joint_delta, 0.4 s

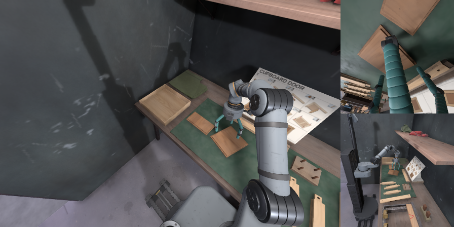R joints -10 -31 53 77 -31 76 -137, 535 243 882, -8 -26 -96, 30 91 -27, 128. Torso joints 764. Base. Camera -8 221 1590, 43 43 -80, 71 -71 0

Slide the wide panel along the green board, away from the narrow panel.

R497495499504504499508500
